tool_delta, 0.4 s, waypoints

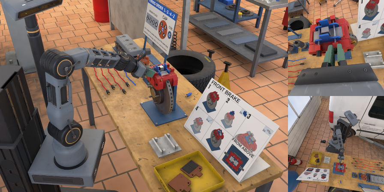R 30 743 1235, 76 55 34, 40 0 -92, 11. Base. Camera 1034, 0 58 81, 100 1 0

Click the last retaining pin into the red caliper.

R501499497500500500519 B500500500
